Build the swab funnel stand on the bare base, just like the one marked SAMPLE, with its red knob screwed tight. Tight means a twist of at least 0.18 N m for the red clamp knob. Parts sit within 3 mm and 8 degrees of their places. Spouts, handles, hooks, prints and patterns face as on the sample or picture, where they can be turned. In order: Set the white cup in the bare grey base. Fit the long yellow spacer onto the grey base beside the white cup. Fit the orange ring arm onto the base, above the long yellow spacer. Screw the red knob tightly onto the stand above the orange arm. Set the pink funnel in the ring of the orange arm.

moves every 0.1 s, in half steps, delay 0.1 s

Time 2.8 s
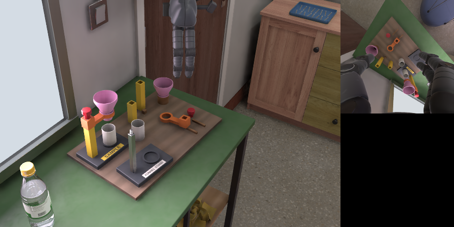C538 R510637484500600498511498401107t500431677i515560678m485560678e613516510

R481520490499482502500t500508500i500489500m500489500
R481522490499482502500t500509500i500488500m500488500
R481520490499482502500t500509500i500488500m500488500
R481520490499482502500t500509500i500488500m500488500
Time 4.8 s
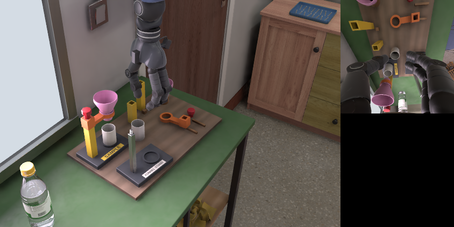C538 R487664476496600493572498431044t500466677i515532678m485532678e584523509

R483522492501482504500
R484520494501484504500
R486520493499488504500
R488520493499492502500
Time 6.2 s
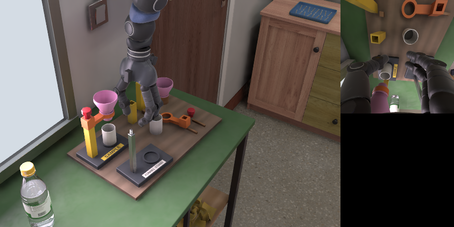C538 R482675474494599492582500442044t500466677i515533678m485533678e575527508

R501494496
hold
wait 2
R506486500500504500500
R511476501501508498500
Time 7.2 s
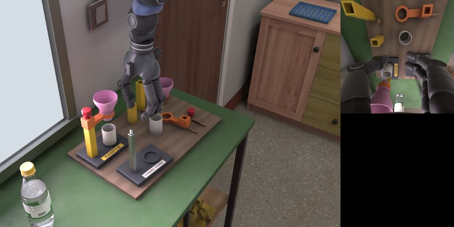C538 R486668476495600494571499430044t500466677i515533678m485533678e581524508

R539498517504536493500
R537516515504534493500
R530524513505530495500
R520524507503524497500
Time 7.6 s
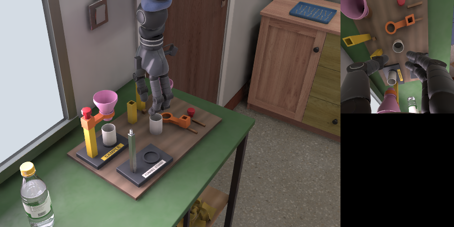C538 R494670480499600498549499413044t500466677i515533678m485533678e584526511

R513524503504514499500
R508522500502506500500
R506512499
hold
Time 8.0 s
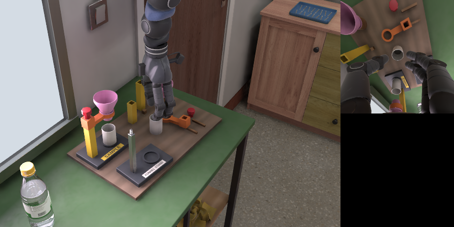C538 R496675481500600500542500409044t500466677i515533678m485533678e583528512

hold
hold
R500506498
R500518498
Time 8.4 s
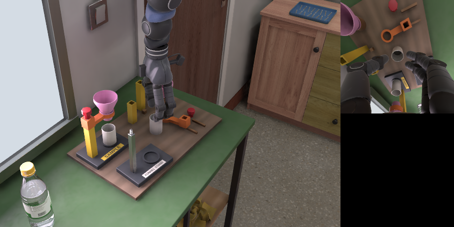C538 R496676481500600500542500409044t500466677i515533678m485533678e583529512

R500526498
R500530498
R501526498
R503520497
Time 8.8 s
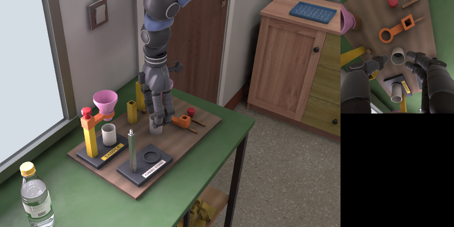C538 R495683481500600500542500409044t500466677i515533678m485533678e579532512

R501508498
hold
hold
Rt500505500i500495500m500495500
hold
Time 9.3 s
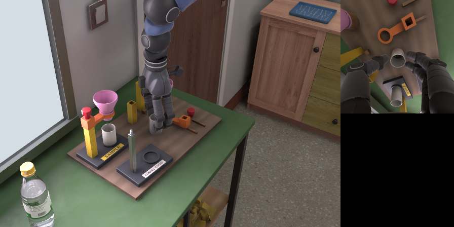C538 R495684481500600500542500409040t500468677i515530678m485530678e579533513

Rt500505500i500495500m500495500
Rt500505500i500495500m500495500
Rt500505500i500495500m500495500
Rt500502500i500495500m500495500
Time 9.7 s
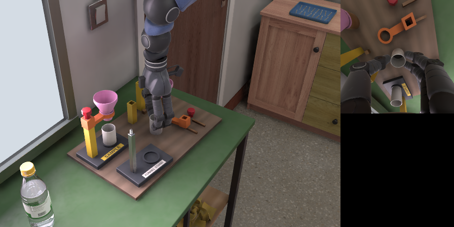C538 R495684481500600500542500409031t500472677i515525679m485525679e579533513

Rt500503499i500498499m500498499
Rt500508497i500495498m500495498
Rt500513496i500492497m500492497
Rt500512496
Rt500512496i500491497m500491497
hold
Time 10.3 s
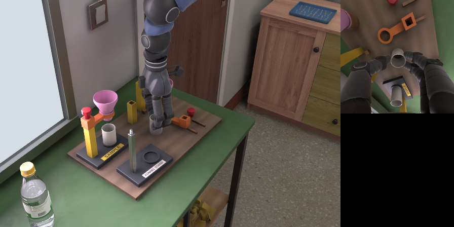C538 R495684481500600500542500409028t500474676i515525678m485525678e579533513

hold
R501486498
R502474493
R500462475500494500500
R498456453502488500500
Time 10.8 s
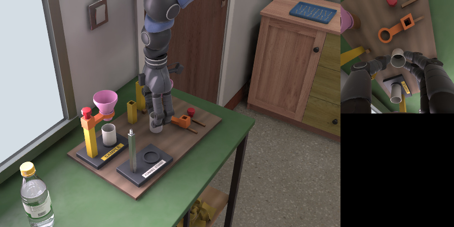C538 R495680479499600499544500410028t500474676i515525678m485525678e580530512

R496458429501482498500
R494464411500476498500
R492476405500474498500
R493486407500474498500
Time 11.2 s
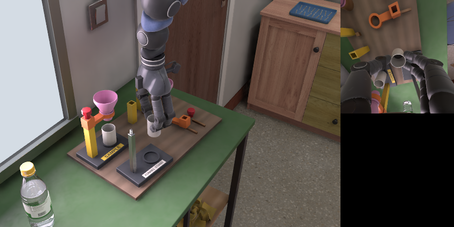C538 R493672458501600501560500420028t500474676i515525678m485525678e572522503

R494500421500480498500
R495510439498486500500
R499518465498492500500
R501518487
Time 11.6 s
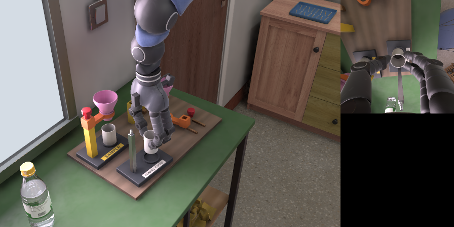C538 R493676448502600501568499426028t500474676i515525678m485525678e562520497

R501508498
hold
hold
hold
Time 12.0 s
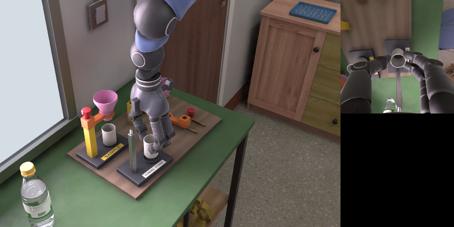C538 R492676448501600500567499426028t500474676i515525678m485525678e561521497

R501504498
R502512500499500502500
R502512500
R504510499
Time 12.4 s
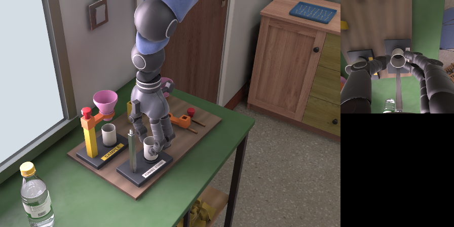C538 R492679448501600499567499426028t500474676i515525678m485525678e561523498

R501508498
R501506498
R501502498
hold
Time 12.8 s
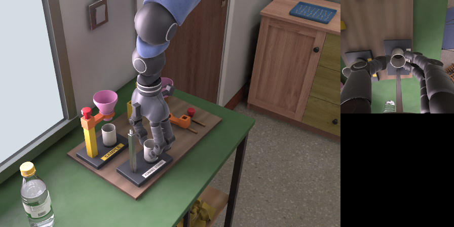C538 R493681448500600499567499426030t500473676i515525678m485525678e560523498

hold
Rt500506498i500495499m500496499
Rt500499500i500499500m500499500
Rt500499500i500502500m500501500
Rt500498500i500503500m500503500
Rt500497500i500504500m500504500
Rt500493500i500506500m500507500
Rm500505500
hold
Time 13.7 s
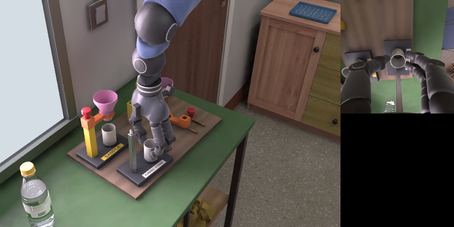C538 R493681448501600499567499426043t500467677i515532678m485532678e560524498

Rt500499500
hold
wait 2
R501486498
R502472500t500504500i500496500m500496500
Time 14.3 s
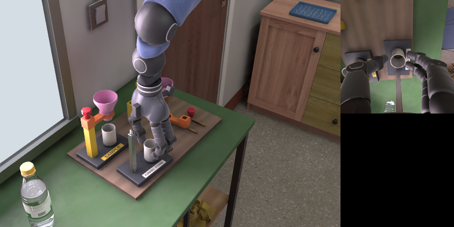C538 R492680448500600499567499426045t500465677i515533678m485533678e561523498

R501454506t500505500i500495500m500495500
R499442519502498500500t500505500i500495500
R495442547502496500500t500501500i500499500m500500501
R492446572500494500500t500504499i500497499m500497499
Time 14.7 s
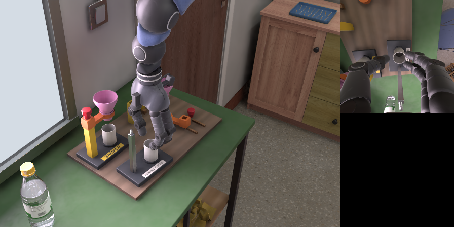C538 R492669453500600500569500427035t500471676i515528678m485528678e569518499

R489456587500492500500t500502500i500498500m500497500
R487464592500492500500t500504499i500497499m500496499
R485470595502492500500t500507498i500494499m500494499
R488474596502492500500t500501500i500499500m500499500
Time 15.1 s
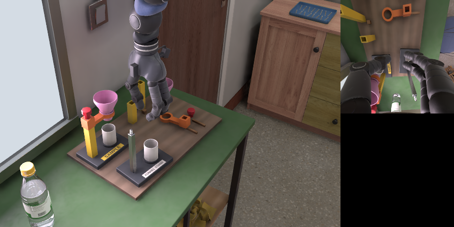C538 R488661474500600499573499432027t500475675i515525677m485524677e579518504

R488476596502492500500t500498501i500501501m500501501
R488482596502492501500
R486488597502492501500
R487494592502492501500m500501500
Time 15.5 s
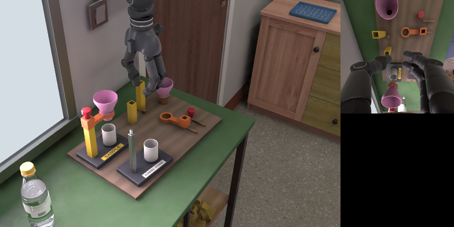C538 R486658493500600499577499436029t500474676i515525678m485525678e583518506

R490504575504494501500
R495512553
R499516527
R500516506
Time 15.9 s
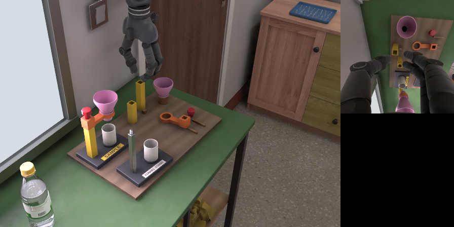C538 R483660508500600500579500439030t500473676i515525678m485526678e582521507

R501510498
R501502498500500500500
R501496498
hold
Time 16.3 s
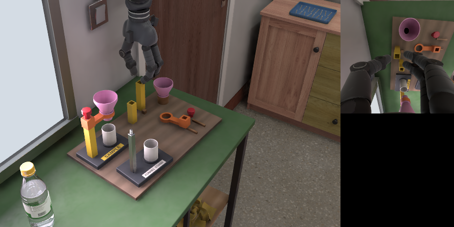C538 R483662509500600500579500439030t500473676i515525678m485526678e581521507

hold
hold
R501508498
R501520496
R501528496
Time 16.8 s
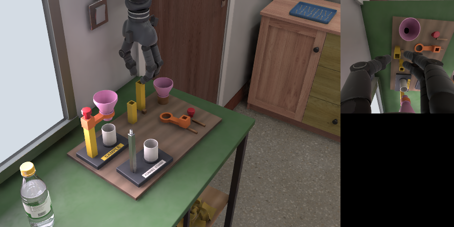C538 R483665509500600500579500439030t500473676i515525678m485526678e580523507

R501530498
R501528498
R501520498
R501508498
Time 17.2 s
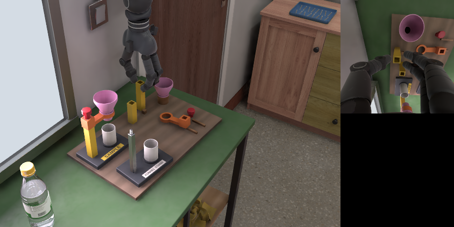C538 R483672508500600500579500439030t500473676i515525678m485526678e578526509

hold
hold
Rt500504500i500495500m500495500
hold
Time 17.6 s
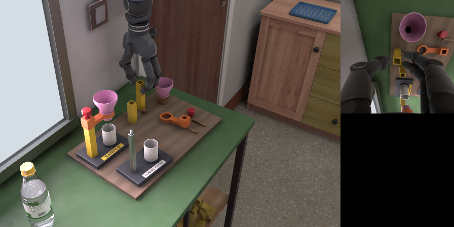C538 R483672508500600500579500439028t500474676i515525678m485525678e578526509

Rt500504500i500495500m500495500
Rt500504500i500495500m500495500
Rt500504500i500495500m500495500
Rt500504500i500495500m500495500
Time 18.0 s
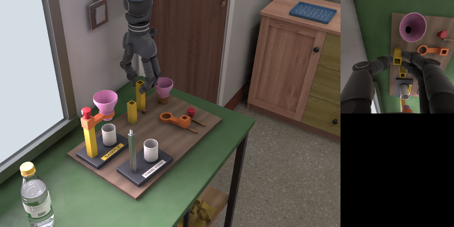C538 R483672508500600500579500439018t500479677i515519678m485519678e578526509

Rt500501500i500499500m500499500
Rt500507497i500495498m500495498
Rt500515494i500489495m500489495
Rt500519492i500485494m500485494
hold
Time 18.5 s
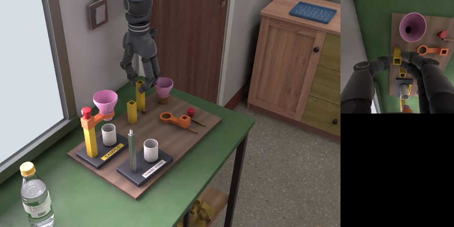C538 R483672508500600500579500439014t500481676i515517678m485517678e578526509

Rt500518492
Ri500485494
hold
hold
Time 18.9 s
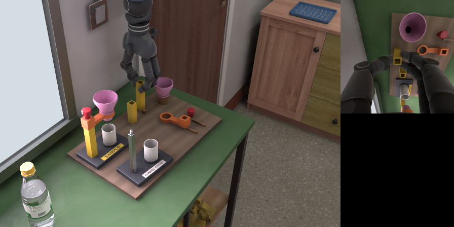C538 R483672508500600500579500439014t500481676i515517678m485517678e578526509

R504484499
R503466497
R501440487
R500418475
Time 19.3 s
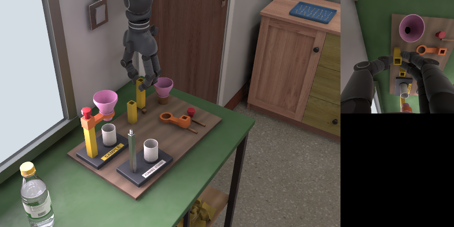C538 R483666508500600500579500439014t500481676i515517678m485517678e581523508

R501410454500502500500
R501414434500504498500
R500424419500506498500
R498432412500506498500
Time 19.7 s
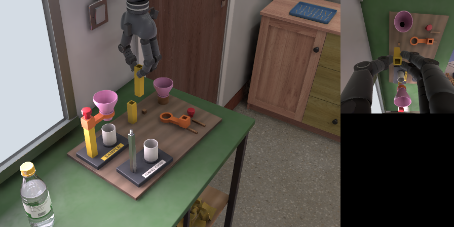C538 R483647495500600500577500436014t500481676i515517678m485517678e584513502

R501442407500504498500
R499446401498504499500
R498452397498506499500
R500456397498506499500
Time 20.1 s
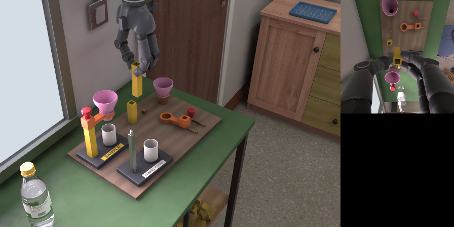C538 R482637476500600500575499434014t500481676i515517678m485517678e583505495

R500460395498504499500e477504491
R499464393498504499500e472510495
R499472393498504499500e465500486
R497478393498504499500e459512494
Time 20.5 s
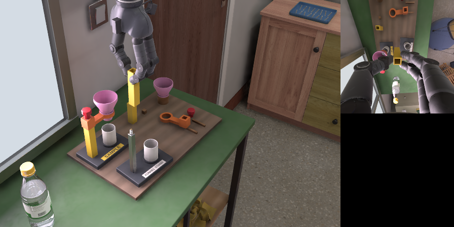C538 R482629451501600500572499431013t500481676i515517678m485517678e577503491

R499488407498504499500e460518498
R500500430e469510491
R502508458e478508495
R502514483
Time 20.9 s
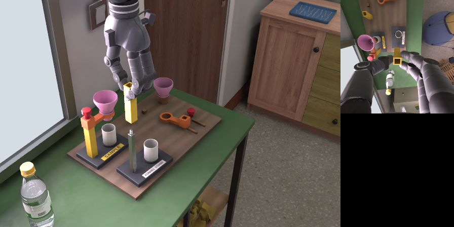C538 R481628436502600499571498430013t500481676i515517678m485517678e571505489

R503510495
hold
hold
hold
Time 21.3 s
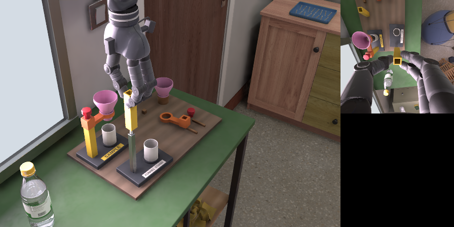C538 R481630435502600499571497430013t500481676i515517678m485517678e570505489

hold
R500504498
R500514498
R500516500500502500500
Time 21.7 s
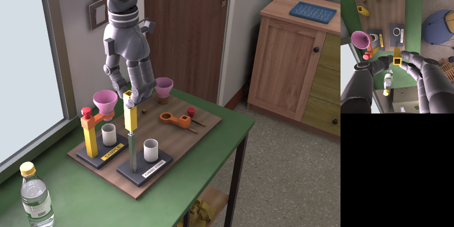C538 R481632435502600498571497430013t500481676i515517678m485517678e569506489

R502514500
R501512498
R501512498
R501510498
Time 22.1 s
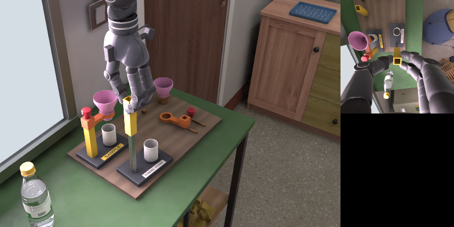C538 R481636435502600498570497429013t500481676i515517678m485517678e567508490

R503508497
hold
R501498498
hold
